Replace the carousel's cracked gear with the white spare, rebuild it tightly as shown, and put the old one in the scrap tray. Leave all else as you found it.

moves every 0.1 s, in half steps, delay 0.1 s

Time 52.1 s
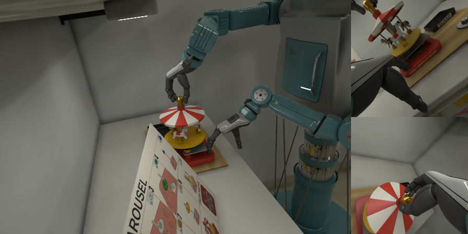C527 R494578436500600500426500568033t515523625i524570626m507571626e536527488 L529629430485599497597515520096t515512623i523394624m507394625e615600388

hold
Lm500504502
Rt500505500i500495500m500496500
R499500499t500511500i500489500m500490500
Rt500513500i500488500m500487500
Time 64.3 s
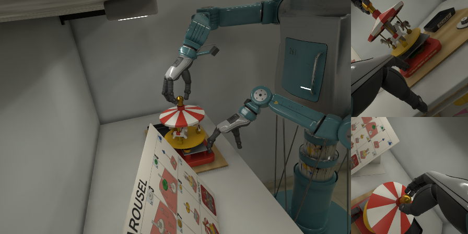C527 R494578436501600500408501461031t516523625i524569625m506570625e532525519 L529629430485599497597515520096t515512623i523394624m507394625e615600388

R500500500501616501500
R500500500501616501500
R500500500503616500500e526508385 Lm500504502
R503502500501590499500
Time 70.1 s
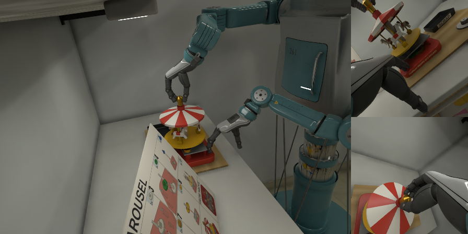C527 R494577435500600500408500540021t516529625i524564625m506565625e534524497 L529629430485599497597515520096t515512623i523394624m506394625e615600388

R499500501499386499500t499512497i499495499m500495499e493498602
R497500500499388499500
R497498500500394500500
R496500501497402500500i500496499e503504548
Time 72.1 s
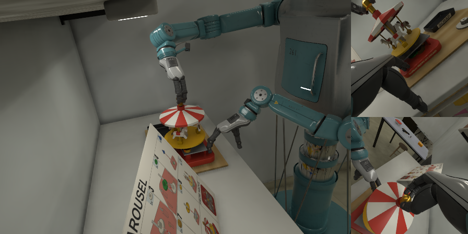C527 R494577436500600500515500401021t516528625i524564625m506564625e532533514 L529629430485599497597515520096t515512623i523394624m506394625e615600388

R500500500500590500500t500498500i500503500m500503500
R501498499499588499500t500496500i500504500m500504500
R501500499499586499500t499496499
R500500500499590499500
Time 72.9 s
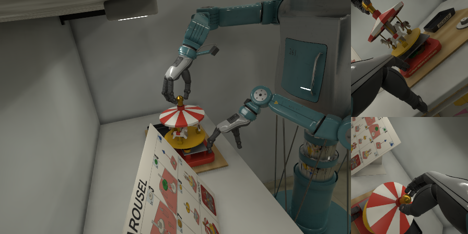C527 R494577436500600500409500458032t515523624i524570625m506570625e532524518 L529629430485599497597515520096t515512623i523394624m506394625e615600388

R499500499501616501500
R500500500503616500500
R503502500501612499500e526510385 Lm501504501
R503502500501578499500
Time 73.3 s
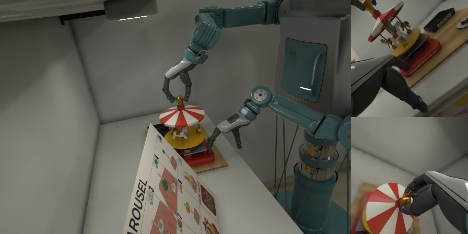C527 R493577436500600500408500539032t515523624i524570625m506570625e534525498 L529629430485599497597515520096t515512623i523394624m506394625e615600388

R503500500
Lm500504501
R501502501500502500500
R500502500 Lm500504501
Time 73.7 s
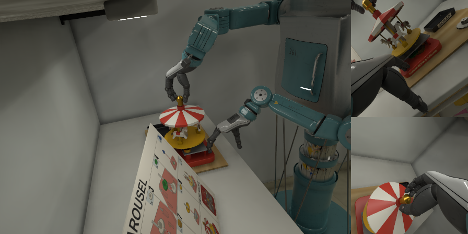C527 R494577436500600500426500567032t515523624i524570625m506570625e537526487 L529629430485599497597515520096t515512623i523394624m507394625e615600388

hold
hold
R500500500
Rt500505500i500497500m500496500 Lm500504501
R500500500500498500500t500511500i500491500m500490500
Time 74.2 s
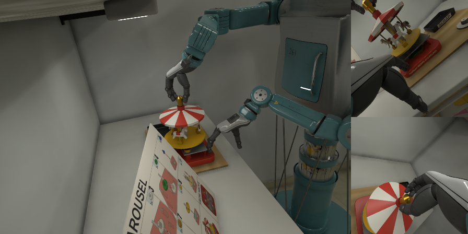C527 R494577436500600500427500568032t515523624i524570625m506570625e537526487 L529629430485599497597515520096t515512623i523394624m507394625e615600388

Rt500512500i500489500m500488500
Rt500505500i500495501m500496500
R499500499500482500500t500504498i499502499m500500498
R499502499500438500500t501510496i499500498m500499497
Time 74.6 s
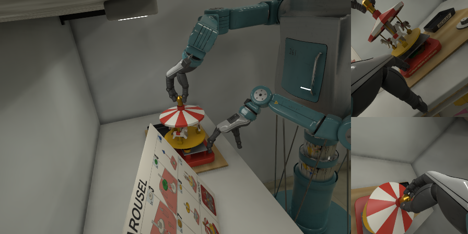C527 R494577436500600500426500567020t515528626i525563626m506563627e537526488 L529629430485599497597515520096t515512623i523394624m506394625e615600388

R497502500500402500500t501512496i499498498m500496497
R499500501500388500500t501511497e482486611
R497498500500386500500t500511497i499496499m500495499
R497498500499386499500
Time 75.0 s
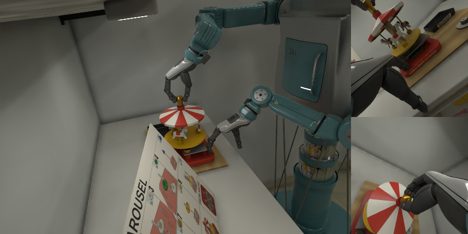C527 R494578436500600500401500514019t516530624i524564625m506564624e533524504 L529629430485599497597515520096t515512623i523394624m506393625e615600388

R497498500499390499500
R497500500499398499500e504502562
R497500500497404500500 Lm500504501
R499498499497410500500
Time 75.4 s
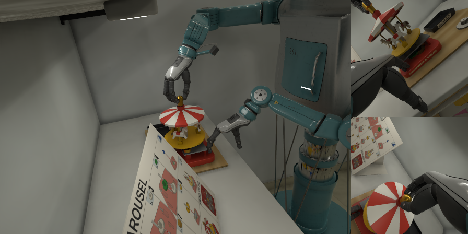C527 R494577436500600501421501439019t516530624i523564625m506564625e533525521 L529629430485599497597515520096t515512623i523394624m506394625e615600388

R499498499499414499500
R497498497500414500500
R497498497500412500500
R497500500499410499500
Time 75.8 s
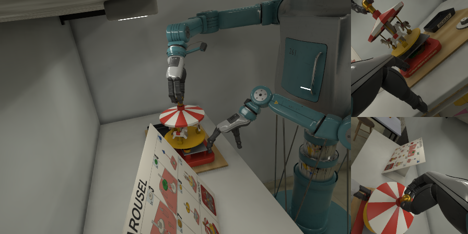C527 R494577436500600501473501404019t516530624i523564625m506564625e533529522 L529629430485599497597515520096t515512623i523394624m506394625e615600388

R499500499499432499500
R500498497499466499500t498511497
hold
hold
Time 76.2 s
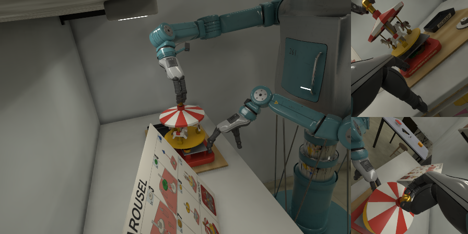C527 R494577436500600500519500402019t517530624i523564625m506563625e532533512 L529629430485599497597515520096t515512623i523394624m506394625e615600388

Rt498511497
R500500497501502501500t499505499i500498500m500498499
R500500497501508501500t501500500i500501500m500501500
R499500499500540500500t500499500
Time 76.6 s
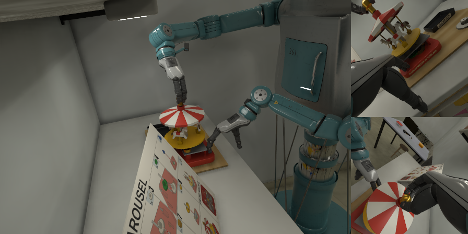C527 R494577436500600500520500402019t516529624i523564625m506563625e532533512 L529629430485599497597515520096t515512623i523394624m506394625e615600388

R499500499500574500500t500499500i500502500m500502500
R500500500500590500500t500499500i500503500m500503500e502468558
R501500499500588500500t500497500i500504500m500504500
R501500499499586499500i500502500e502474518
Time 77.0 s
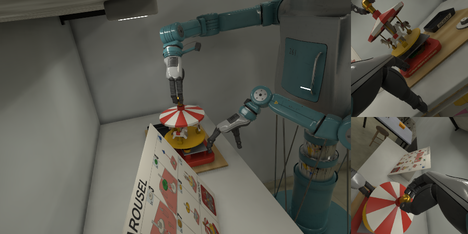C527 R494577436500600501476501403024t516527625i523566625m506566625e533530521 L529629430485599497597515520096t515512623i523394624m506394625e615600388

R500500500497588500500
R499500501499594501500m500502500 Lm500504500
R499498499500600500500t500499499i500501500
R499500499500608500500t499499500
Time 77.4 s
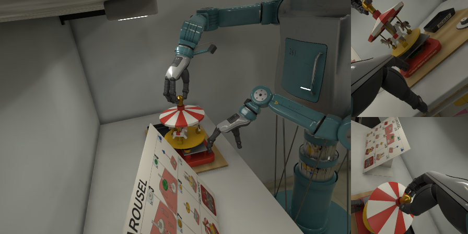C527 R494577436500600500422500437029t516525625i523568625m506569625e533525522 L529629430485599497597515520096t515512623i523394624m506394625e615600388

R499500499500614500500e500492411 Lm500504501
R499500499500616500500
R500500500503614500500i500501501
R501502499503614500500e526508385
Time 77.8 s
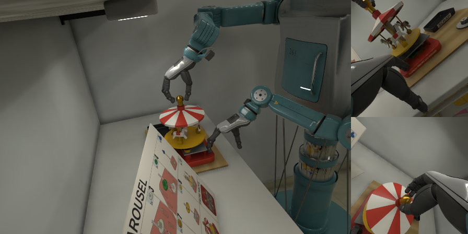C527 R494577436500600499401500513031t515523625i523569625m506570625e533524505 L529629430485599497597515520096t515512623i523394624m506393625e615600388

R503500500501590499500
R504500501501546499500
R503502503501514499500
hold
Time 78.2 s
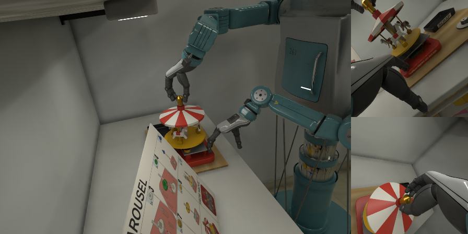C527 R494577435500600500425500566032t515523625i523571626m506570625e537525488 L529629430485599497597515520096t515512623i523394624m507394625e615600388

Lm500504502
Rt500507500i500493500m501495500
Rt500512500i500488500m501489500
R497502500500498500500t500512500i500488500m500489501
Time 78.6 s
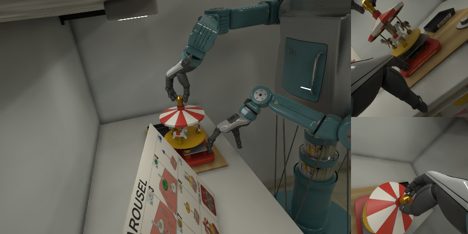C527 R494577436500600500426500568030t515525625i523569626m506569625e537526487 L529629430485599497597515520096t515512623i523394624m506394626e615600388

Rt500500499i500498499m500495500
R499502499500474500500t501506497i499497498m500499498 Lm500504500
R499504499500430500500t501512496i499495498m500498497
R500502500500398500500t501516496i499493498m500496497e476486602
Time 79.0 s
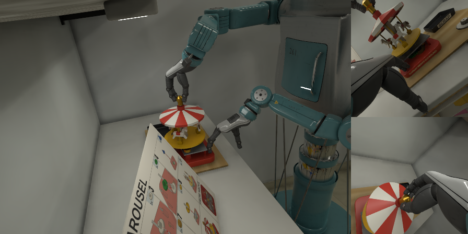C527 R494577436500600500422500562020t515527625i524563626m507563626e536525489 L529629430485599497597515520096t515512623i523394624m506394626e615600388

R499500501499388499500
R499500501499386499500t501514496 Lm500504501
R499500501499386499500e497502598
R500500500500390500500
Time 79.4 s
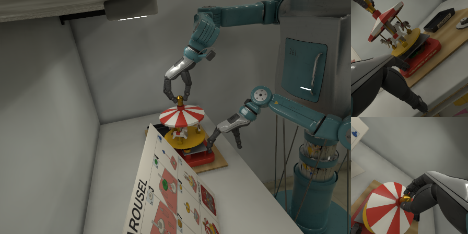C527 R494577436500600500400500500019t515529624i524562626m507563625e532524511 L530629430485599497597515520096t515512623i523394624m506393625e615600388

R500500500500398500500e503502554
R497500500499406499500
R497500500499412499500
R497500500499416499500
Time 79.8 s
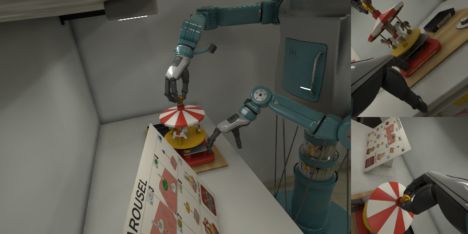C527 R494577436500600501435501424019t516530624i524563626m507564625e533525523 L529629430485599497597515520096t515512623i523394624m506394625e615600388

R497500500499414499500
R497500500499412499500
R497500500500412500500
R499500499500438500500
